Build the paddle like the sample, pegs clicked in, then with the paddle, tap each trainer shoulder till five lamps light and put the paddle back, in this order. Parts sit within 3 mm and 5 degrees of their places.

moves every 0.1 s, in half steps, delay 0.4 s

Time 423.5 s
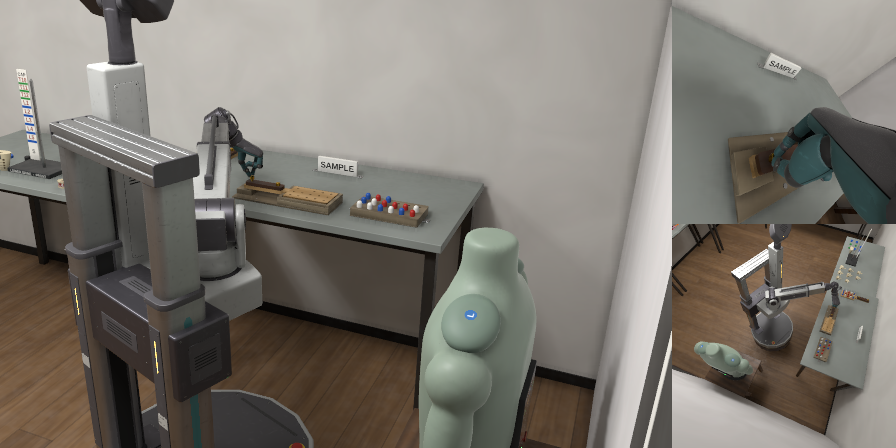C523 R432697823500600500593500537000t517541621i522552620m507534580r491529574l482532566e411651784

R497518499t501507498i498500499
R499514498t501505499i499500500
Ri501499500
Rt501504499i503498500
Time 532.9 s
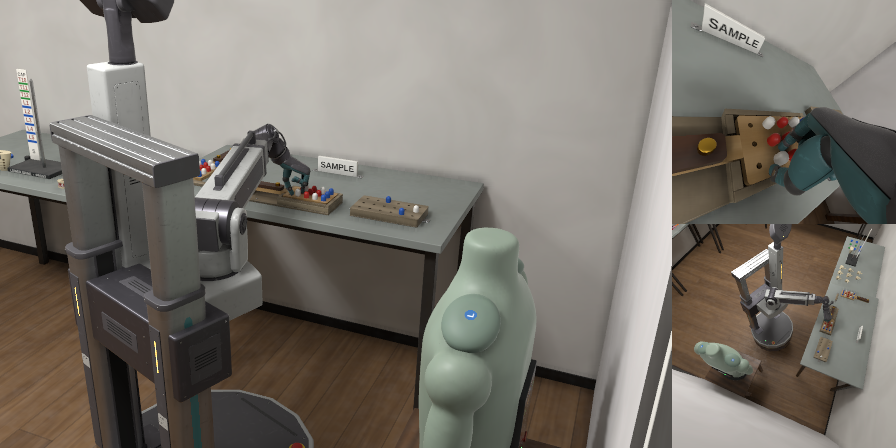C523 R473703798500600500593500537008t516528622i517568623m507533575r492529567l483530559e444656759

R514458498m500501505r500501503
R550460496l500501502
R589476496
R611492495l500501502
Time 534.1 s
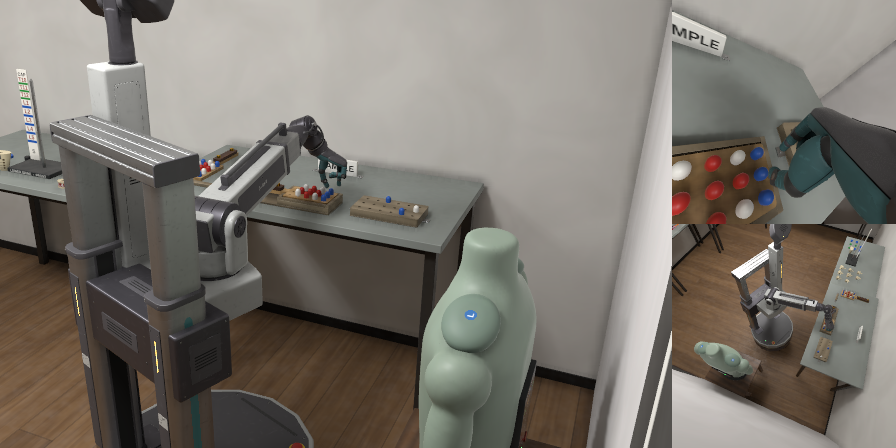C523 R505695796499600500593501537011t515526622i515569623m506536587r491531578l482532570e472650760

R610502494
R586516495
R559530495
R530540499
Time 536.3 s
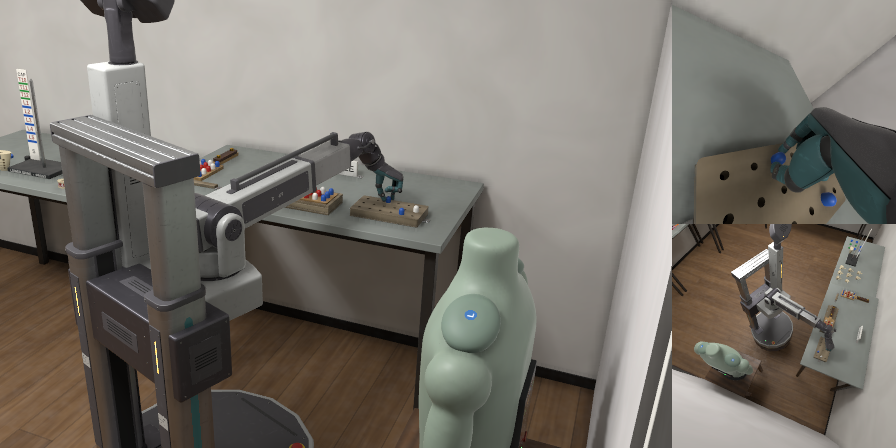C523 R548706793500600500593500537001t515533622i516563622m506536587r491531578l482532570e509658760

R500470500t501515495m500498496r500499496l501499496
R496448502m500499496r500499496l501499496
R484436504m501499496r500499496l501500496
R453452513t503516495m501499496r500499496
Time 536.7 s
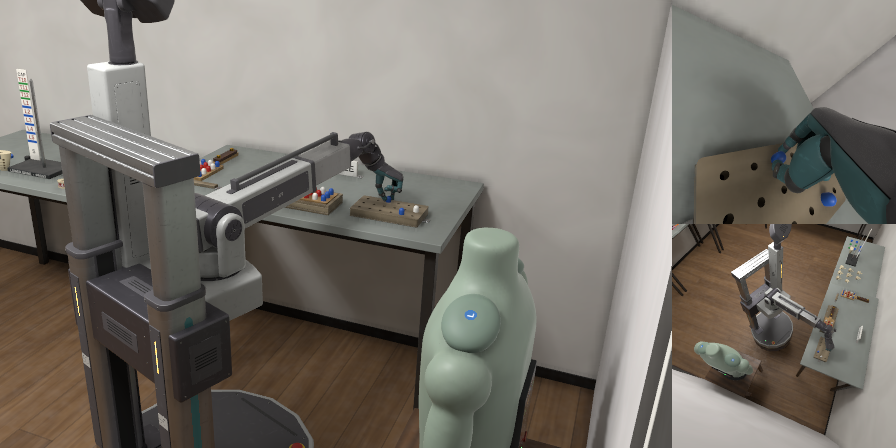C523 R548706793500600500593500537000t515536621i516562622m506534583r492530575l483531566e509658760

R420476522i501485496m500499496r500499496l500500498
R401492528t503516494m500499496r500499496l500500498
R396498530
R396500530500498500500t503515494m500500497r500500497l500501499
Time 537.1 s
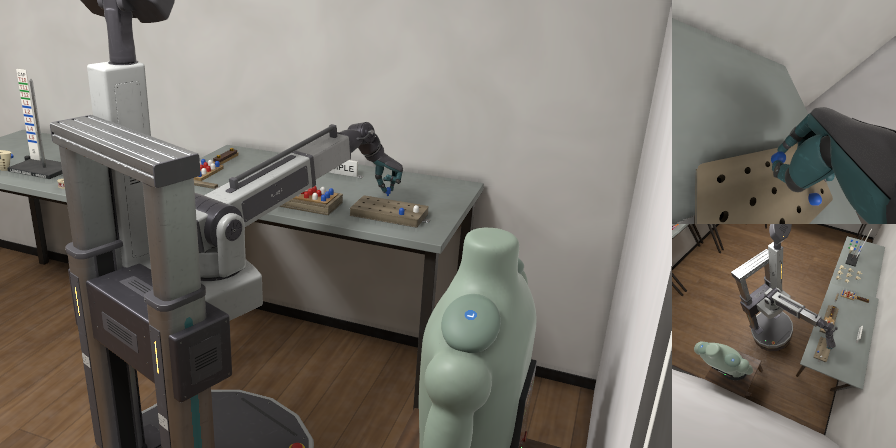C523 R547696794500600500593500537000t514536621i517561622m507533578r492529571l484530561e508650760

R397500529
R399500529
R399500529m500501498r500501497
R397500529
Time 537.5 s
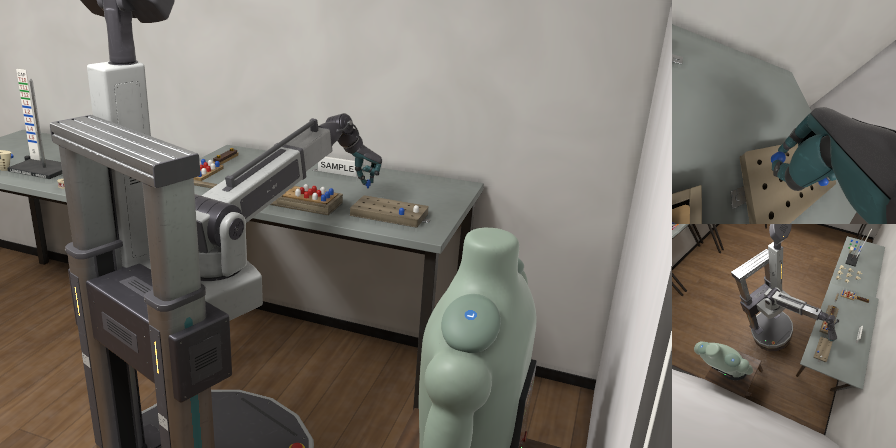C523 R528693799500600500593500537000t515536622i516562622m507531573r492528567l483530558e491647764

R397502529
R397502529
R401500528
R407500525
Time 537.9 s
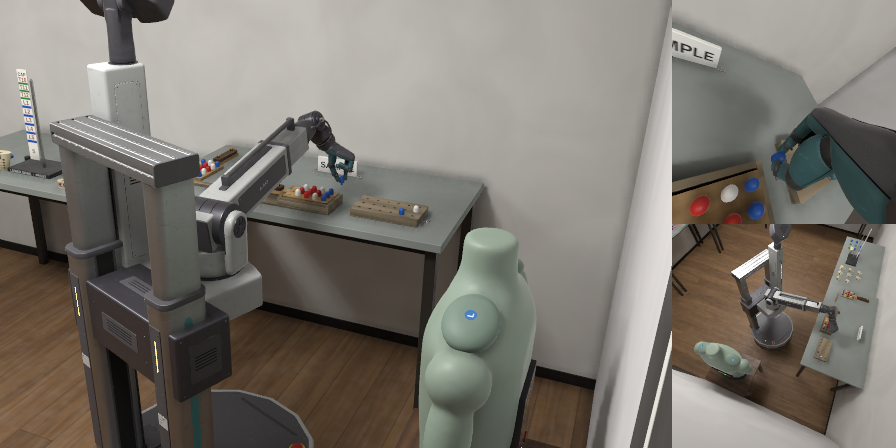C523 R507693805501600500593499538000t515536622i516562622m507532571r492528565l483531557e473648768

R417506524
R446520516
R477532507
R496532502
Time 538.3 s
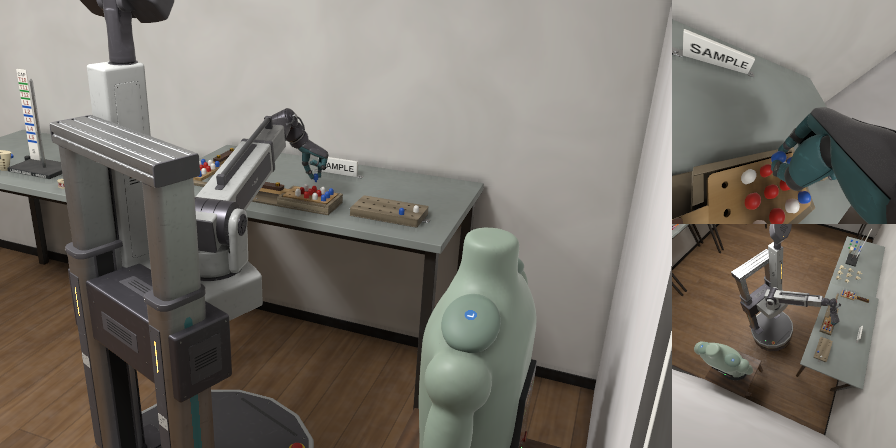C523 R485693811501600500593499538000t515536622i516562622m507532570r492529564l483531557e455648773

R500522500501500502500
hold
hold
R504500500
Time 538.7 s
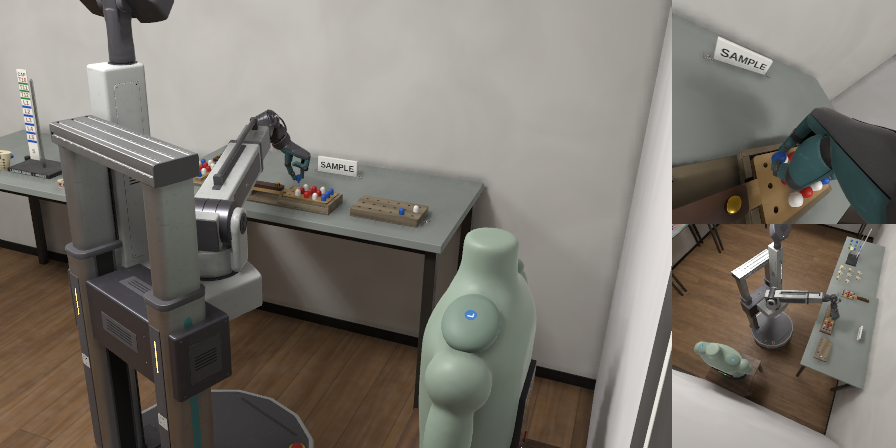C523 R472697814501600500593499538000t515536622i516562622m507532570r492529564l483531557e444651776

hold
hold
hold
hold
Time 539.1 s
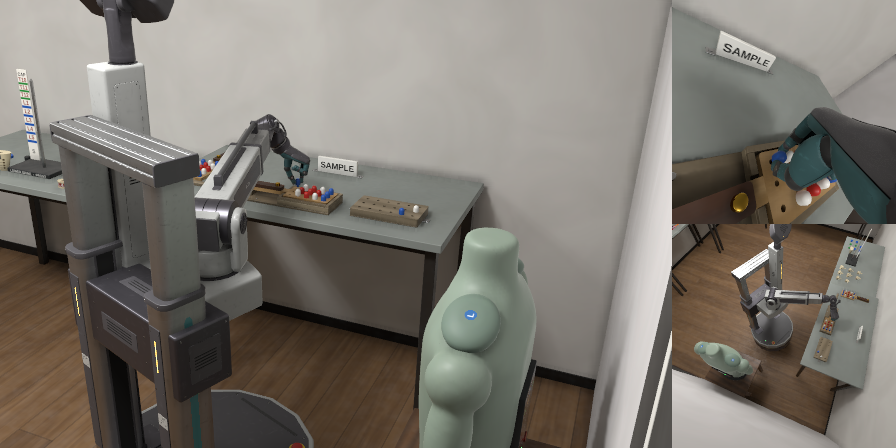C523 R472700814500600500593500538000t515536622i516562622m507532570r492529564l483531557e444653776

hold
hold
R500502500
R500504500
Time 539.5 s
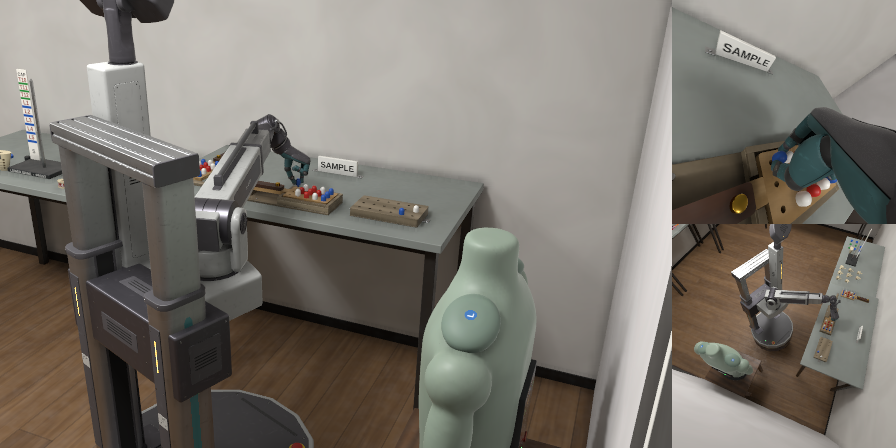C523 R472700814500600500593500538000t515536622i516562622m507532570r492529564l483531557e445653776

R500506500
R502506499
R502506499
hold
R503506501
R503506501
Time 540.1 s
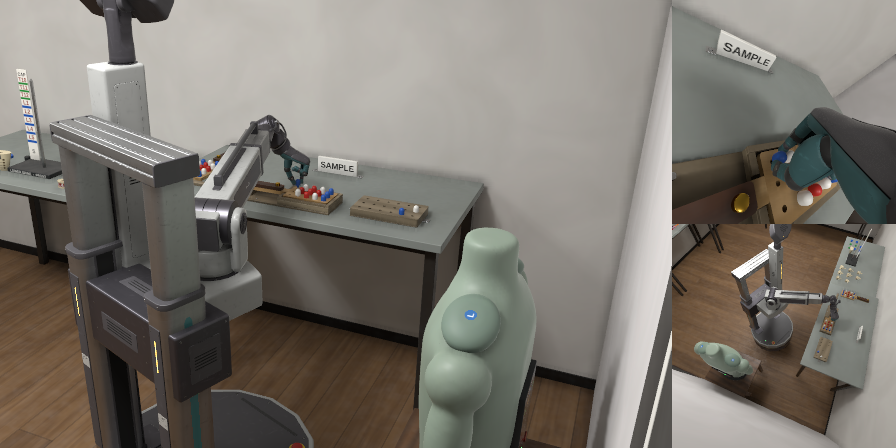C523 R472701814500600500593500538000t516536622i516562622m507532570r492529564l483531557e444654776

hold
R502502499
hold
hold
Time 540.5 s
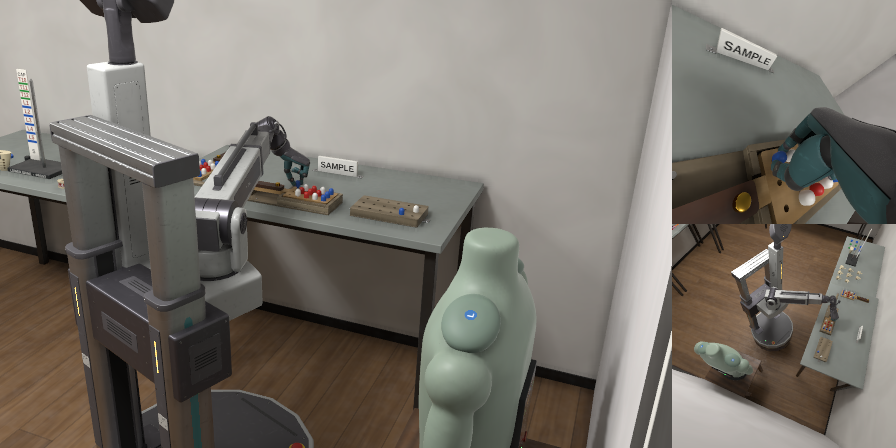C523 R472702814500600500593500538000t516536622i516562622m507532570r492529564l483531557e444655776

R502506499t502521490i504478493
R501508497t502523489i504477492
R501510497
R502512499i502476492
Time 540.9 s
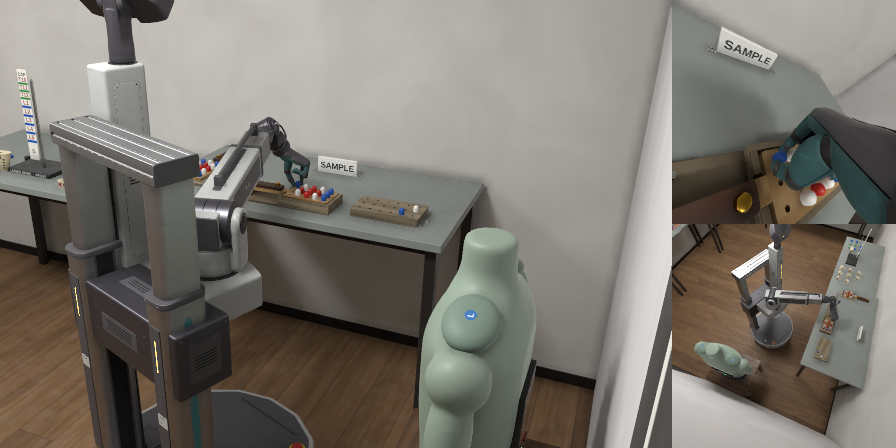C523 R472702814500600500593500538000t516536622i516562622m507532570r492529564l483531557e444655776

R502514499t505523489i504474490
R502514499t504523489i503473490
R500516500i502474491
R502518499t504524489i504474491
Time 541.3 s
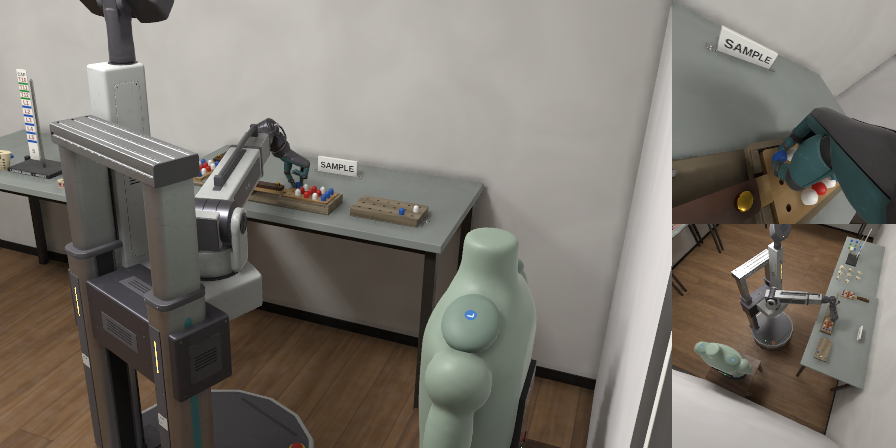C523 R472703814500600500592499538000t514537621i517562622m507532570r492529564l483531557e444656775

hold
Rt504524488
R502516499
hold
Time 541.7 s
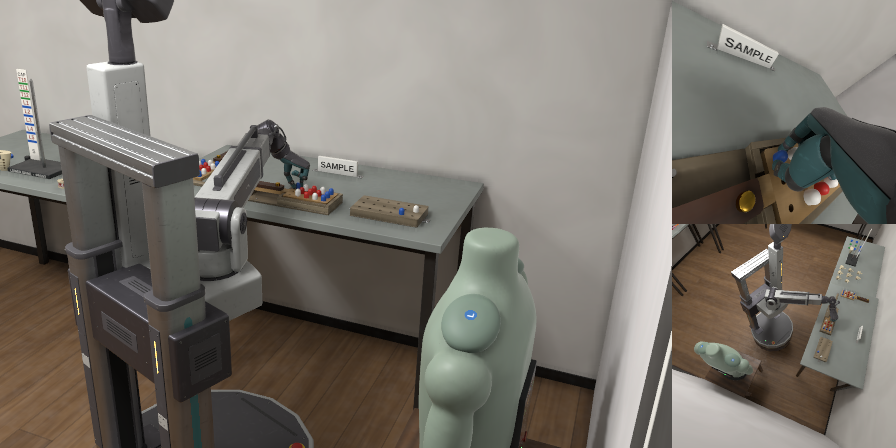C523 R472704814501600501592499538000t514537621i518562622m507532570r492529564l483531557e444657775

Rt504519492i503480494
R501512497t501507498i501493499r500500499
R501508497t500499500i499500500r500500501l499500500
R502502499i499500500r499500500l499500500
R504494498t500498500i499500500r500500499l501500500
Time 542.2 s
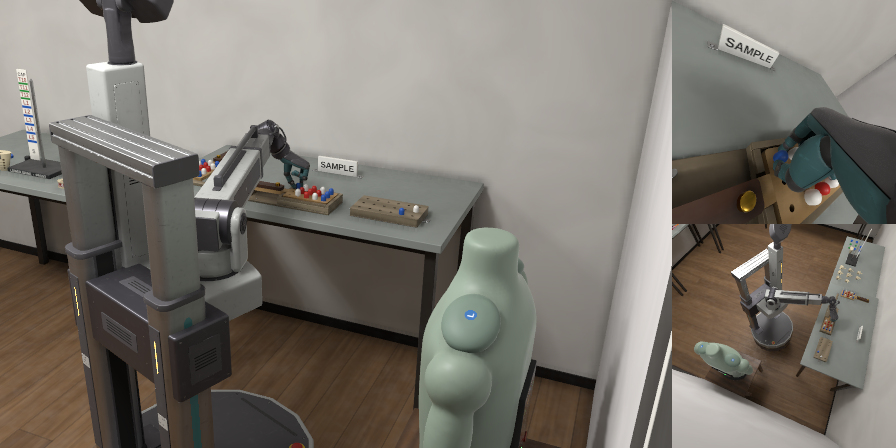C523 R472704814500600501592500538000t514537621i516562622m507532570r492529564l483531557e444657776

R503474497r500500499l501500500
R508456494t500497500i500502500
R539456484t501492501i500506501m500500504r500500503l500500502
R573468472i500505500m500501507l500500508
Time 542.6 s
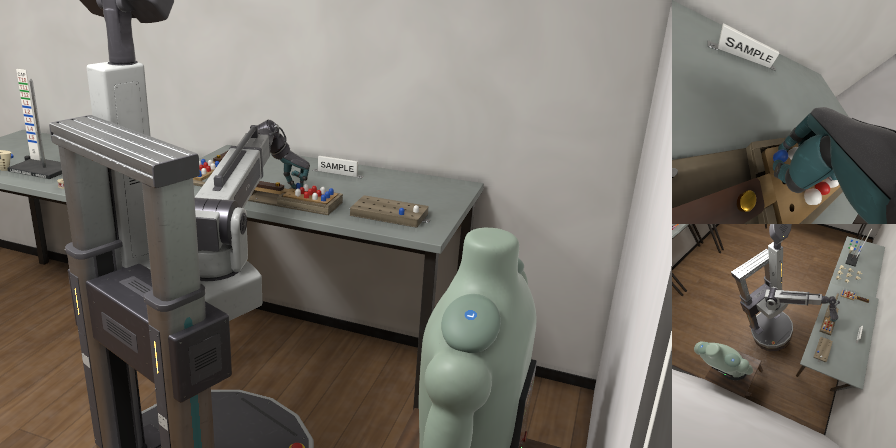C523 R472704814500600500592500538000t514536621i516565623m507532570r492529565l482531557e444657776

R596486460i499502500m499502512r499501509l500499508
R602496458l500501507
R604500457m500502505l500501504
R604500457m500501503r500501503
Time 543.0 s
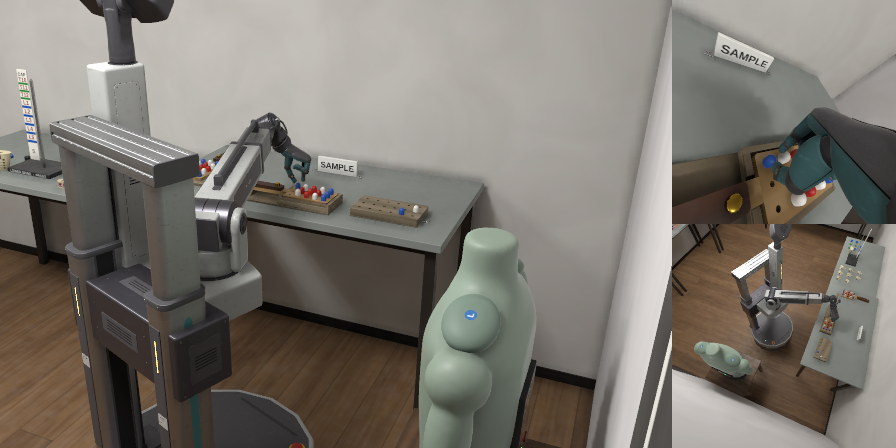C523 R475697813500600500592500538003t514532621i516567623m507532571r492529565l483531557e446651774

R605500457m500501503r500501503l500501502
R604500457t501499500m500501503r500501503l500501502
R603500455m500501503l500501504
R603500455
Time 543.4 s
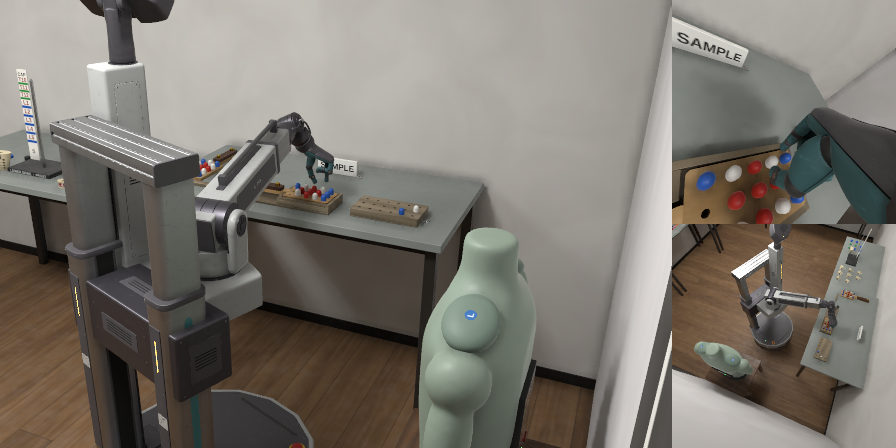C523 R495696805500600500592500538009t514527622i515569623m506534582r491530574l482531565e463650767

R603500455l500500503
R604500457
R604500457
R604500457
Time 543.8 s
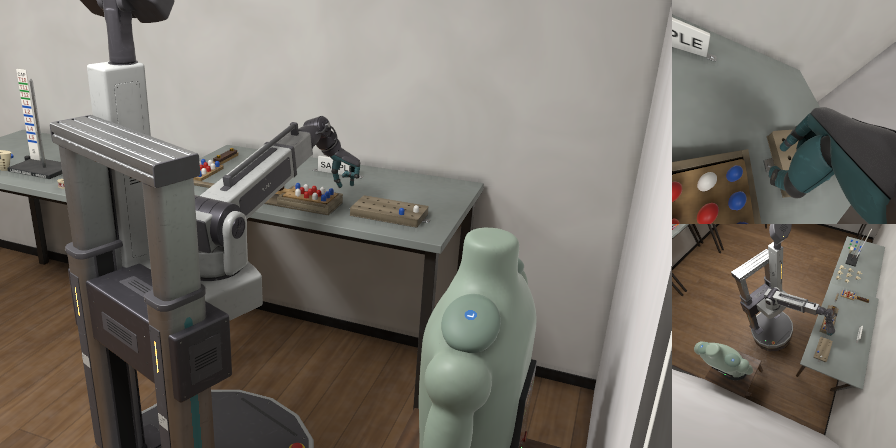C523 R516695796500600500592500538011t515527622i515569623m506536586r491531577l482532568e481650760

R604500457
R604500457
R600500459
R594504459
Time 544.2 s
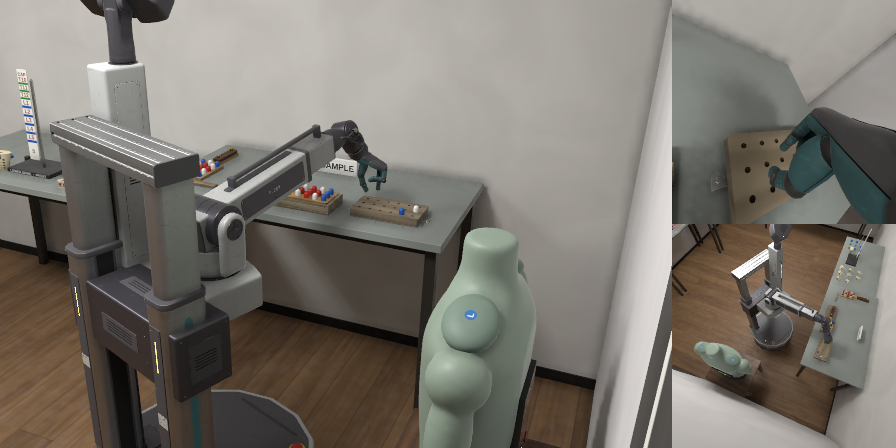C523 R537695787499600500592500538011t515526622i515569623m506536587r492531578l482532570e499649753

R571518468
R548532480
R524540490
R509540496
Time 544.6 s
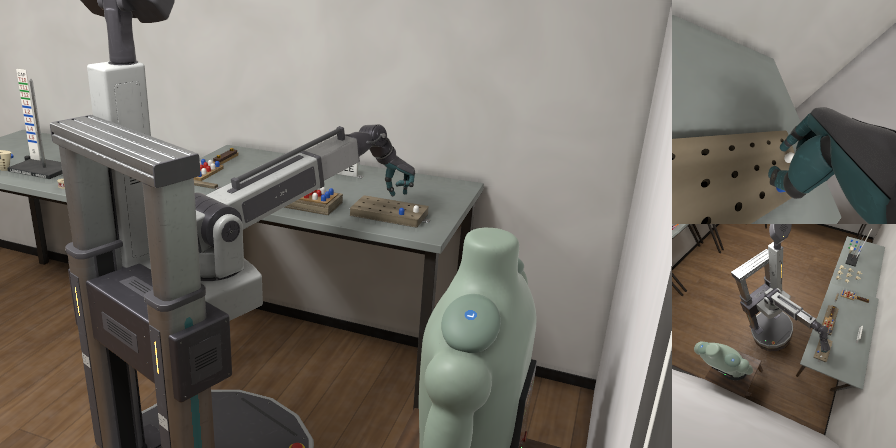C523 R558695778499600500592500538011t515526622i515569623m506536587r492531578l482532570e517649747

R500532500
R501522502
hold
hold
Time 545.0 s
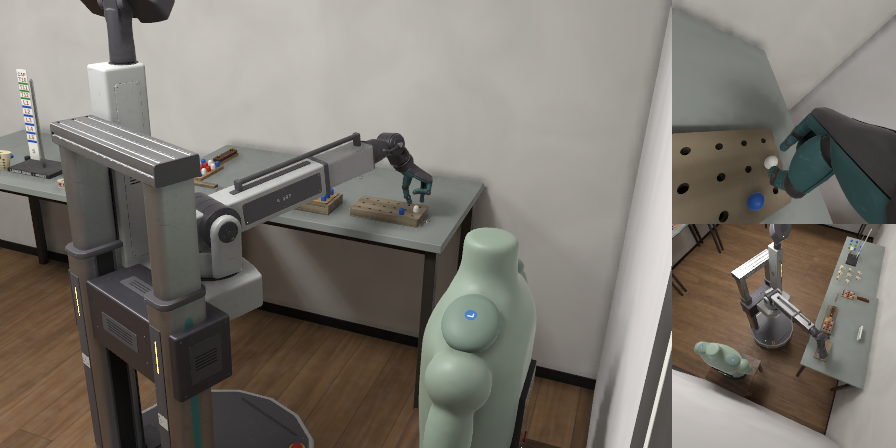C523 R569701773500600500592500538011t515526622i515569623m506536587r492531578l482532570e527654743

hold
R500500500500502500500t500503500i500497500
Rt500506500i501493499
Rt500509500i501491499
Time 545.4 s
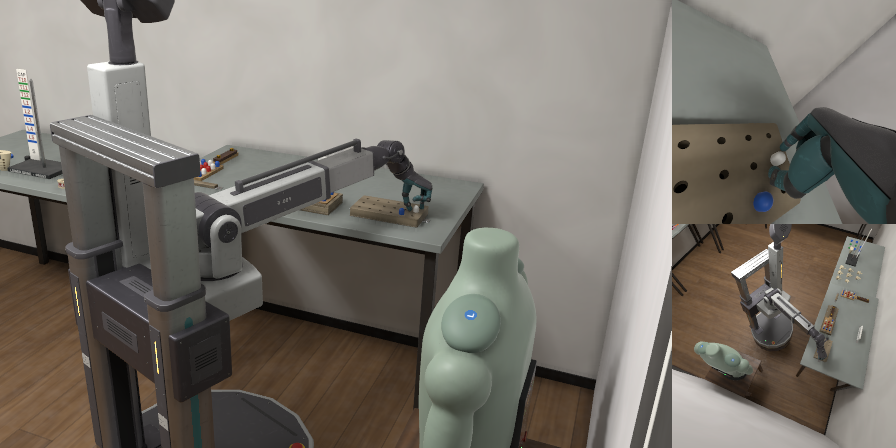C523 R569706773500600500592500538011t515526622i515569623m506536587r492531578l482532570e526658743

R500502500t500502500i500498500
Rt501505498i501495499m500499498r500500497l501500498
Rt501510495i502489497m500498496r500499496l502499496
Rt501513495i502486497m500498496r500499496
Rm500498496r500499496l502499496
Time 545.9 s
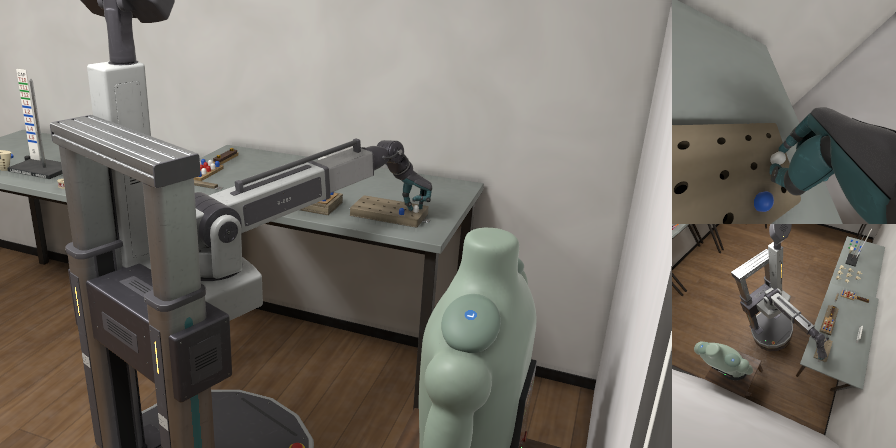C523 R569706773500600500593500537002t515532622i516562622m506536587r492531578l482532570e526658743

Ri502486496m500498496r500499496l501499496
R500498500t502515495i503484495m500499496r500499496l501499496
R500484500m500499496r500499496l501500496
R500468500m500499496r500499496l501500497
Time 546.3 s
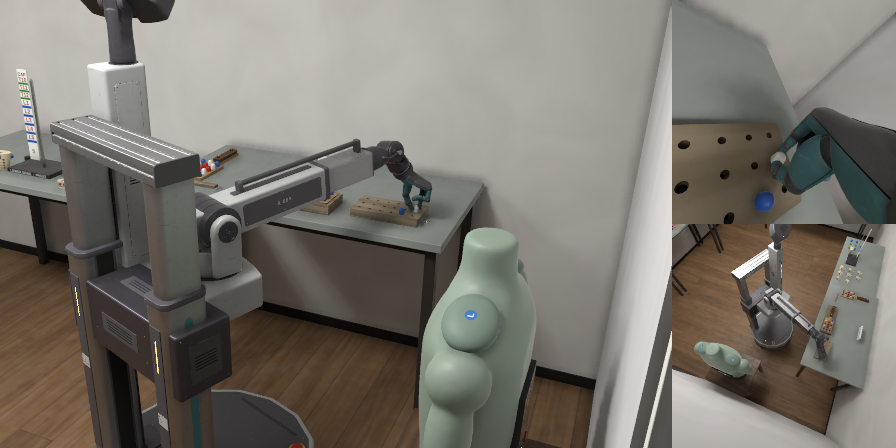C523 R569706773500600500593500537000t516535620i516561622m506534583r492530575l483531567e526658743

R494446500m500499496r500499496l501500497
R481434506m501499496r500499496
R449452519
R417478530i501485495m500500497r500500496l500501499
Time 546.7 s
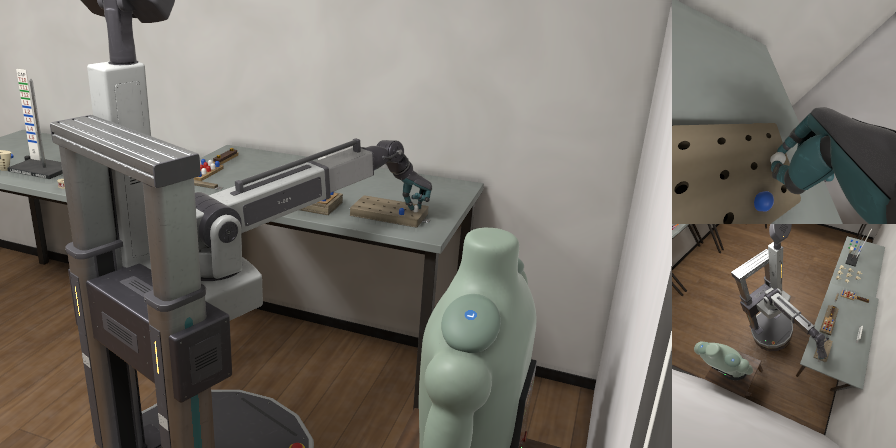C523 R569705773500600500593500537000t515534621i517560622m506533578r492529571l483530562e526657743

R398494536
R396498536
R396500536m500501498r500501498l500501500
R397502538
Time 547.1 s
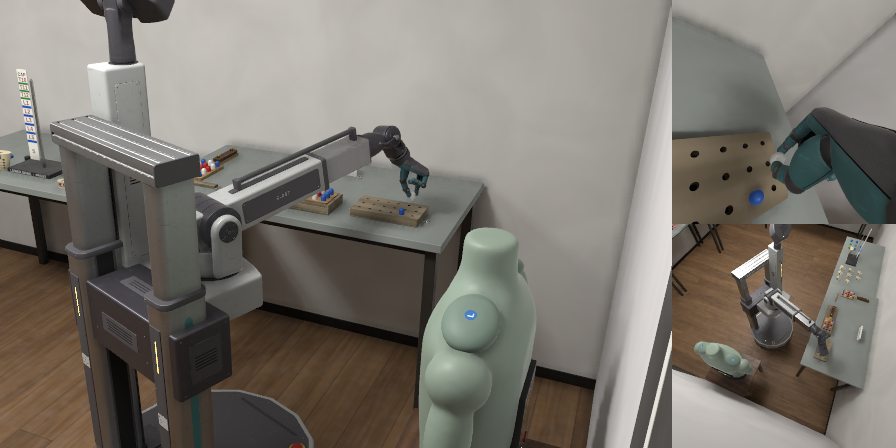C523 R564694775500600500593500537000t515534621i517560622m507531574r492528567l484530558e522648744

R396502536
R396500536
R398500536
R399500537
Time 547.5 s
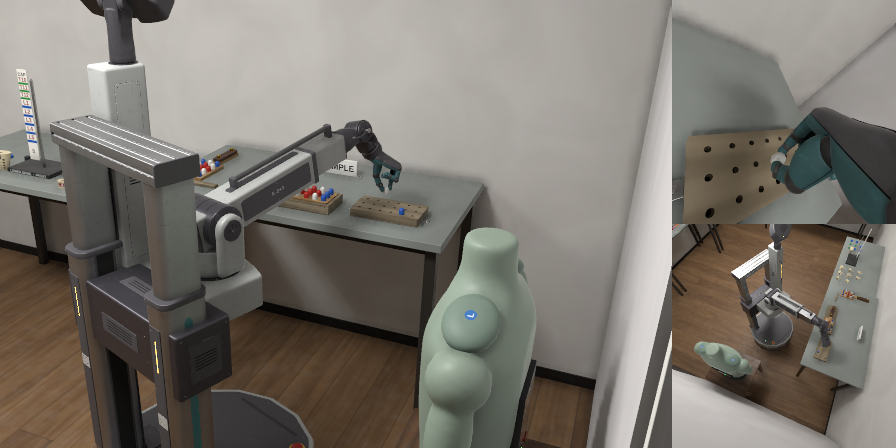C523 R543693782501600500593499537000t515534621i516560622m507532571r492528565l483531557e502648750

R398500536
R396500536
R396500536
R399500537
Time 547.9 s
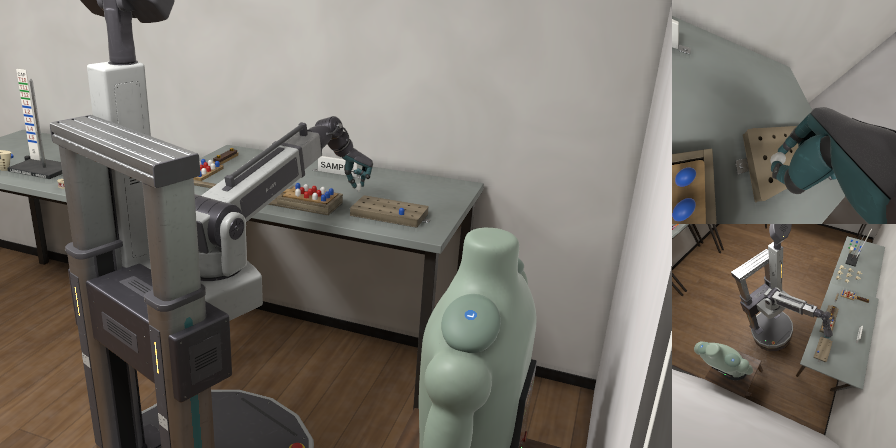C523 R521693790501600500593499537000t515534621i516560622m507533570r492529564l483531557e484648755

R398500536
R398500536
R404502535
R415506531
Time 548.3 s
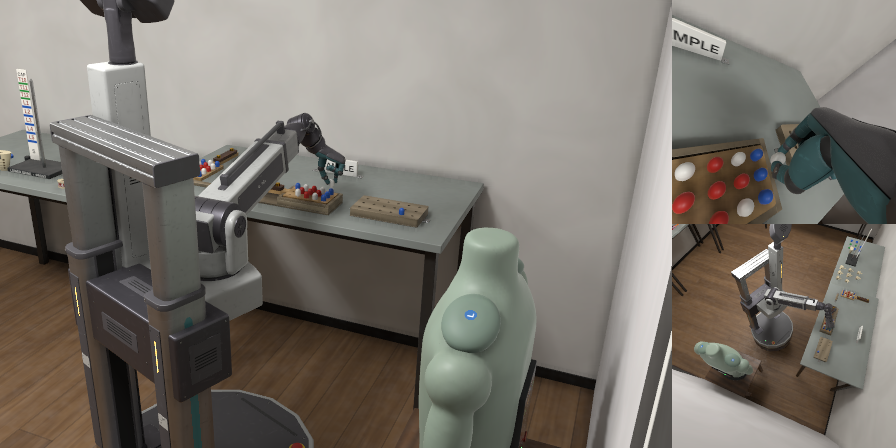C523 R499693797501600500593499537000t515534621i516560622m507533570r492529564l483531557e465648761

R444518521
R473532509
R493532503
R500522500
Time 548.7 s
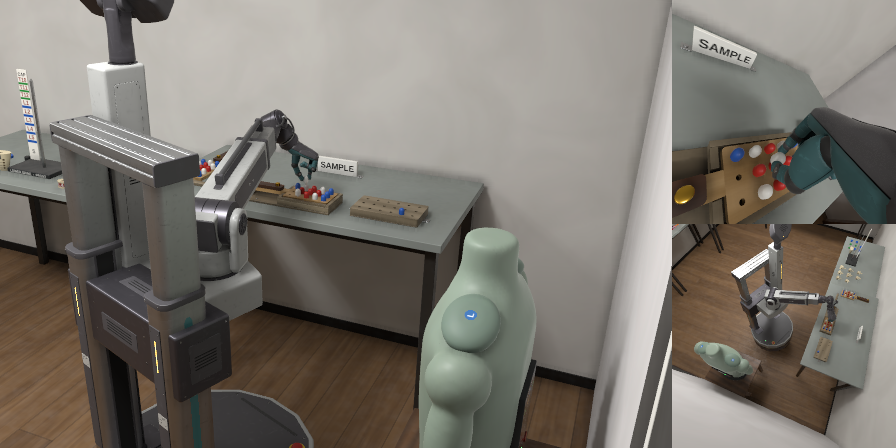C523 R477693805501600500593499537000t515534621i516560622m507533570r492529564l483531557e448648767

R503510501
hold
hold
hold
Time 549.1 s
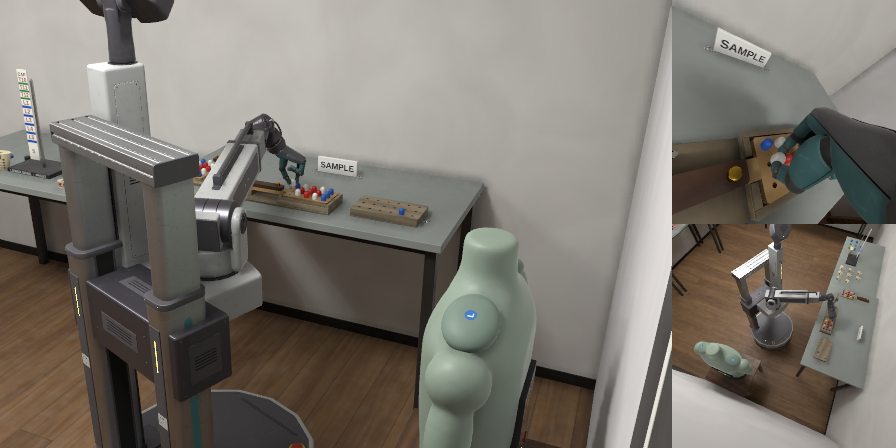C523 R469698808501600500593499537000t515534621i516560622m507533570r492529564l483531557e441652769

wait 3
R506502498
R507506495t503516495r499500498
R505506496
R502504499
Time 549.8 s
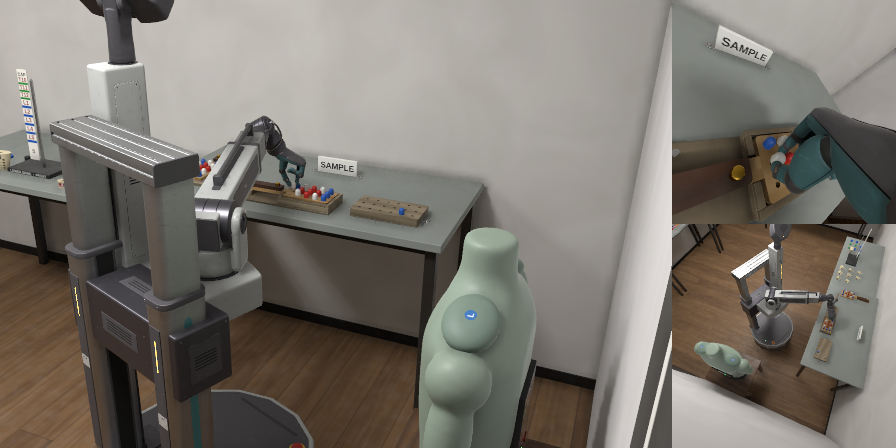C523 R469700808500600500593500537000t515534621i516560622m507533570r492529564l483531557e441653769

R502504499
R502506499
R502506499498500501500
R503506501
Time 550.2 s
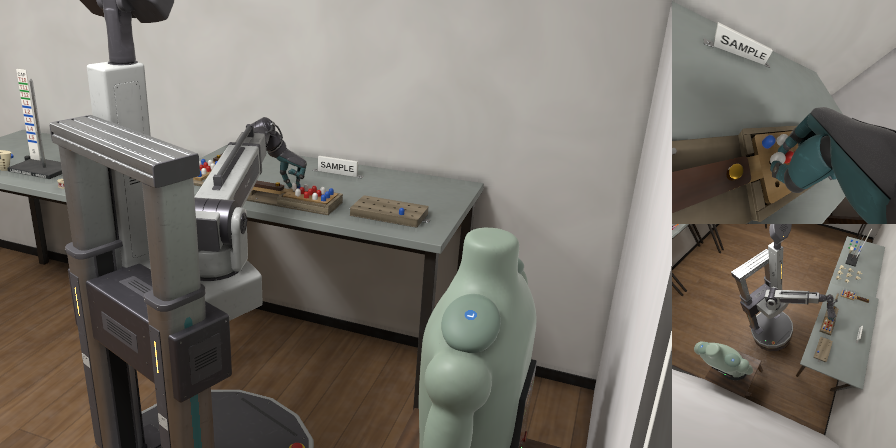C523 R470701807500600500593500537000t516535622i516560622m507533570r492529564l483531556e442654769

R503506501
hold
hold
R502508499
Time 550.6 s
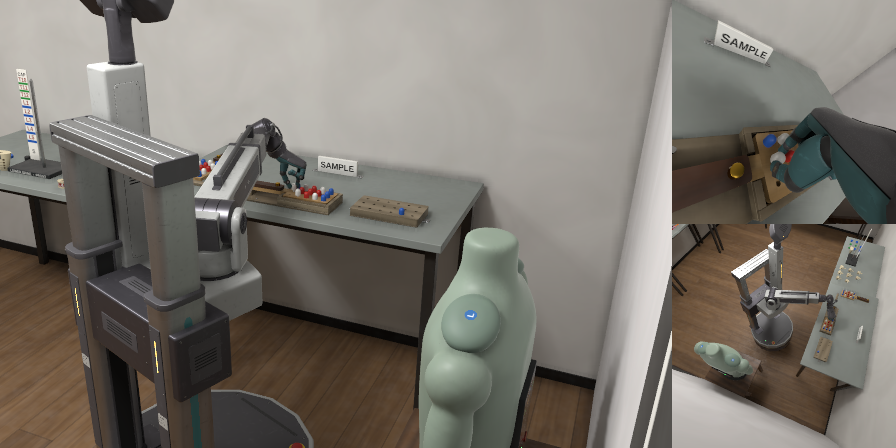C523 R469701807500600500593500537000t516535622i516560622m507533570r492529564l483531556e442655769

R502510499
hold
hold
hold
R504510498t502523489i504478492r500500499
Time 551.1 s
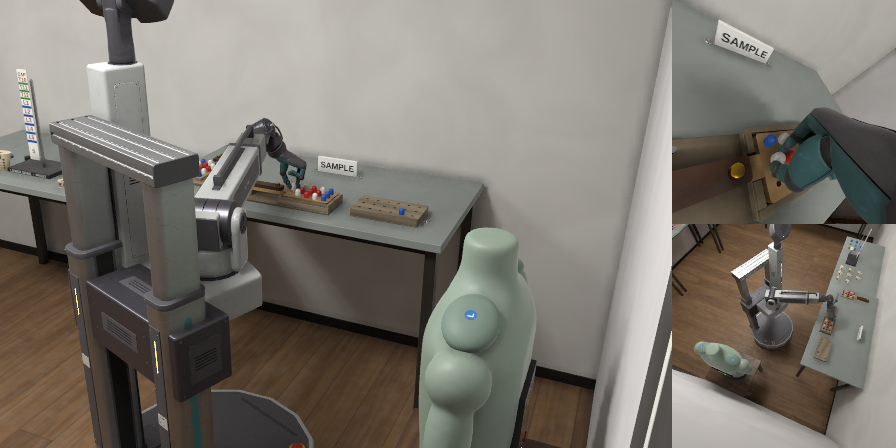C523 R469702807500600500593500537000t516535622i516560622m507533570r492529564l483531556e442655769

R504514498t502525488i504476491
R502518499i505475491
R502520499i504474490
R502522499t503521490
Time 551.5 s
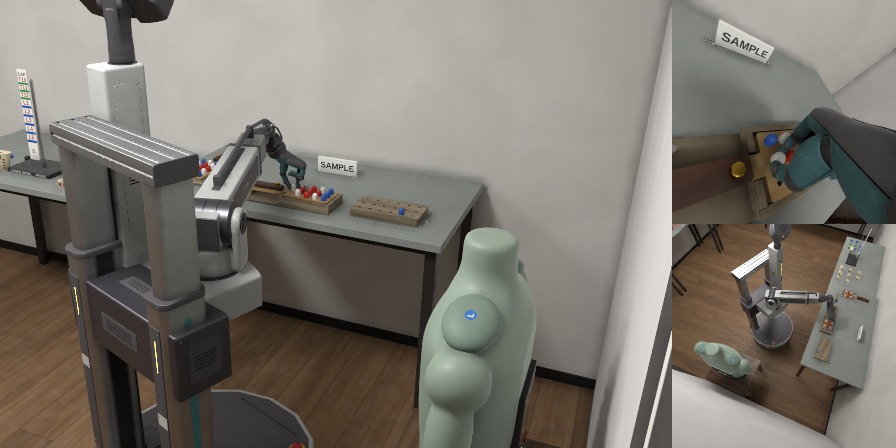C523 R469702807500600500593500537000t516534622i516560622m507533570r492529564l483531556e442655769

R502524499t502522490
hold
hold
hold
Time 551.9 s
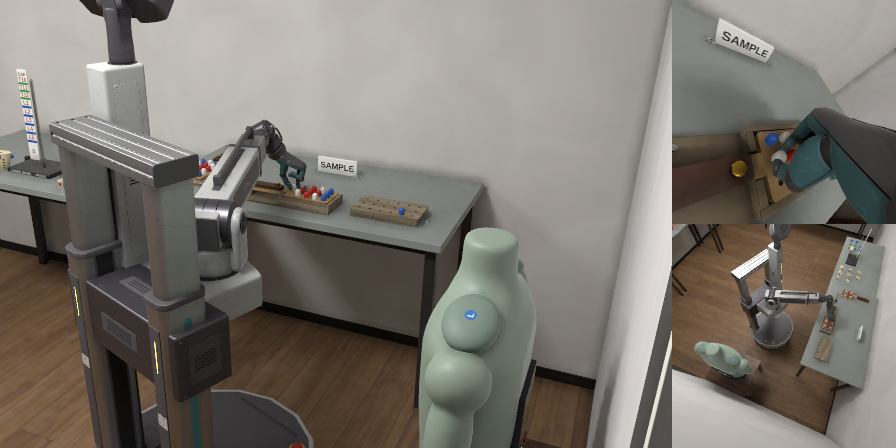C523 R469703807500600500593500537000t516537620i516562622m507533570r492529564l483531556e442656769

R500518500
R497518499
R497520499
hold
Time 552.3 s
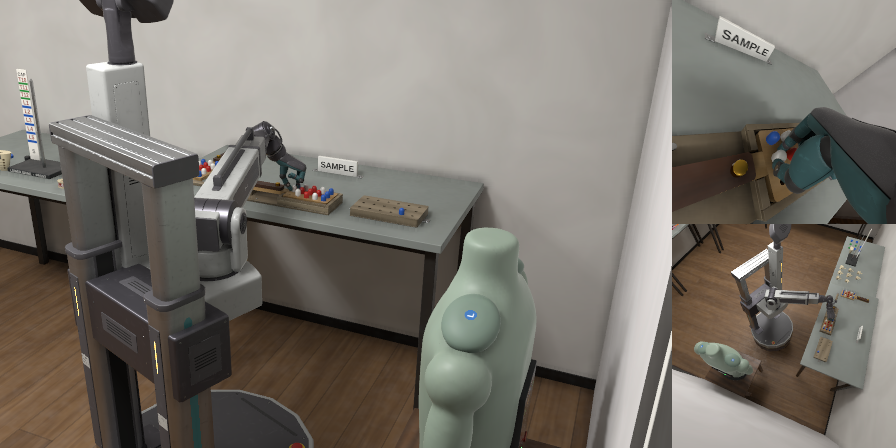C523 R469704807501600500593500537000t515538620i517562622m507533570r492529564l483531556e442657769

hold
R499514498t502516493i502478493
R499510498t501506498i501493498
R499504498t501500500i501500500r500500501l500500501
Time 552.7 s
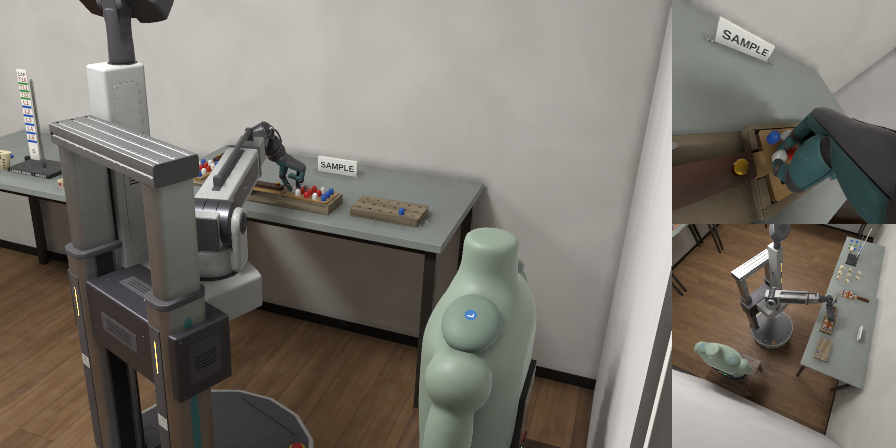C523 R469704807501600500593499537000t515538620i517562622m507533570r492529564l483531556e441657769

R499496498t500499500i501500500r500500501l499500500
R502474499t500499500i501500500r500500499l501500500
R511456495t500499500i500499500r500500499l501500500
R542456481t500496500i500501500m500500501r500500501
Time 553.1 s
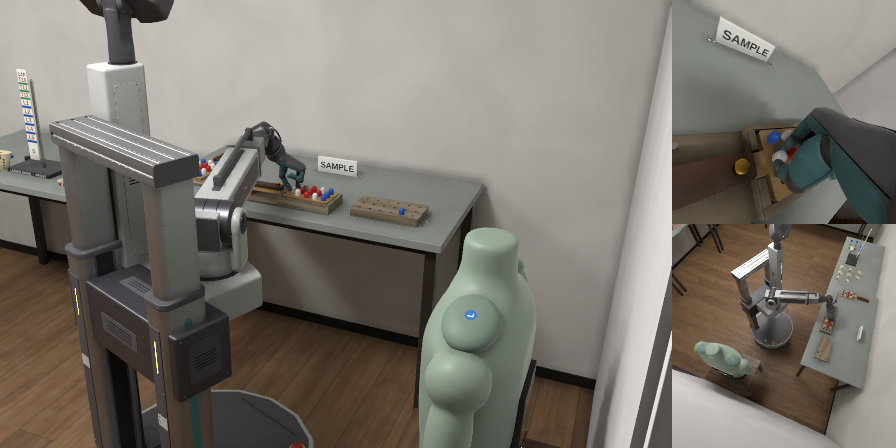C523 R469704807501600500593499537000t515537620i516563622m507533570r492529564l483531556e441657769

R575472467t500493501i499504500m500501507r500500504l500500506
R597488458t500493501m500502511r500499506l500500509
R603496455t500494501i498502500r499501508l500501510
R606500454m499502505l500501505
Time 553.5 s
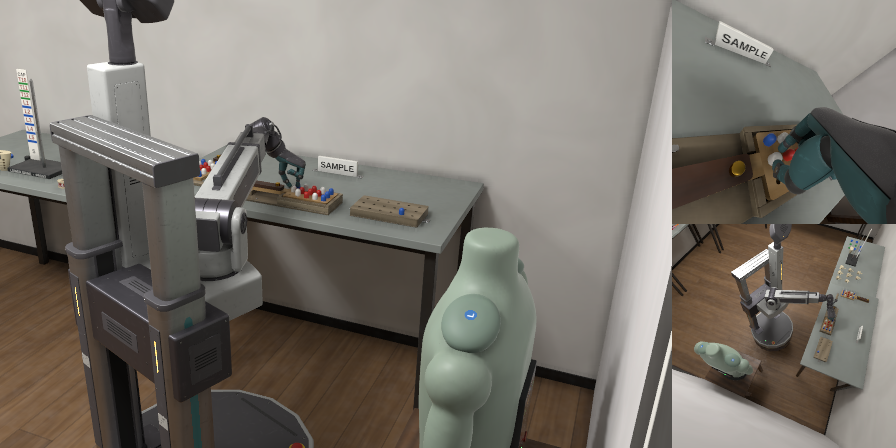C523 R470698806500600500593500537000t515536620i517565623m507533570r492529564l483531556e444651767

R605500455t500498501m499501503r499502505l500501504
R605502455m500501503
R605500455m500501503r500501502l500501502
R605500455m500501503r500501502l500501502
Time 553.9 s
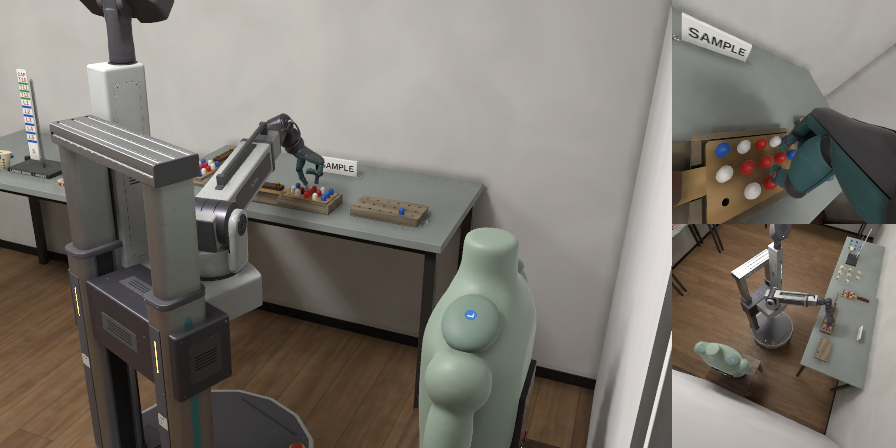C523 R487695799500600499593501537008t515529621i516568623m507534580r492529572l482531564e456650762

R605500455l500500502
R605502455m500501502
R605502455
R605500455m500500501l500500501
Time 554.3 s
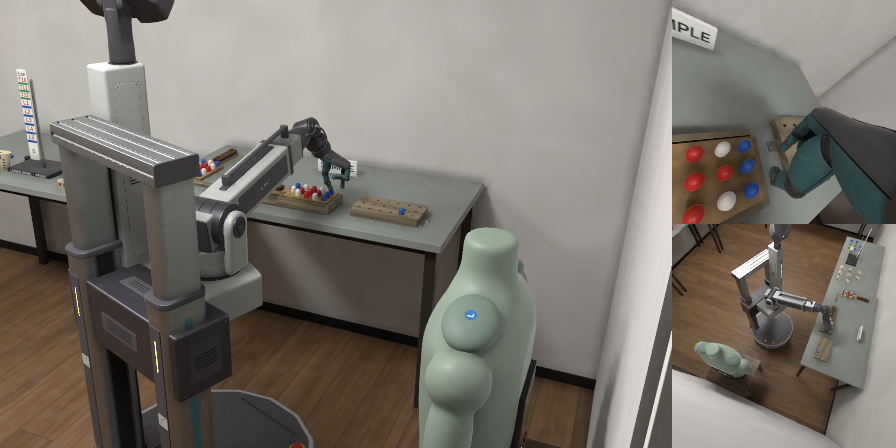C523 R508695790499600499593501537010t515527622i515568623m506535584r491531577l482532568e473650754

R603500455
R603500455
R596504456
R577516466
